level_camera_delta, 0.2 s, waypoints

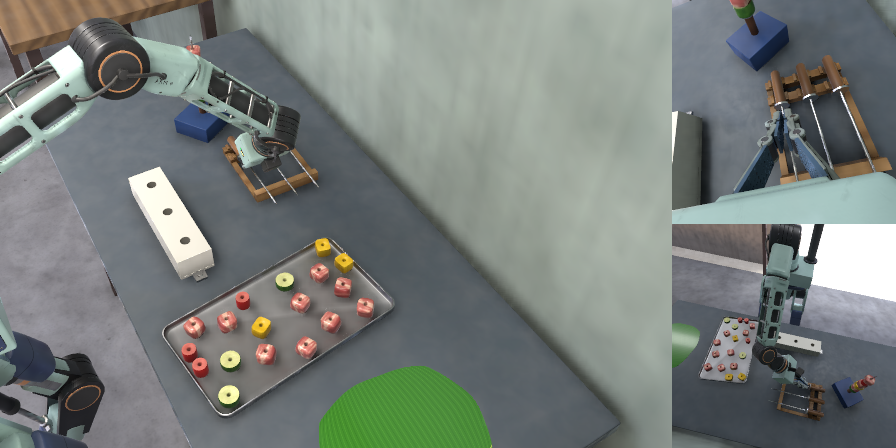R -185 1002 1125, -32 77 56, 87 0 49, 3. Base. Camera 1042, 0 73 68, 100 -1 0

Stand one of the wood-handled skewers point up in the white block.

R501483500500500500497 B500500500
